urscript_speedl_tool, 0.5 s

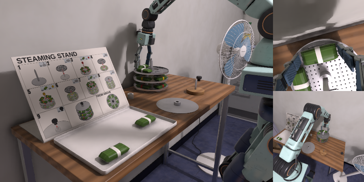R 36 238 1248, -13 99 11, 64 0 77, 95. Base. Camera 379, 0 31 95, 100 -1 0

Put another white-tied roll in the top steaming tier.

speedl(in_tool([-0.042, -0.123, -0.073, 0.00, 0.00, 0.00]), a=5)
rq_move(72)
set_base([0.000, 0.000, 0.000])
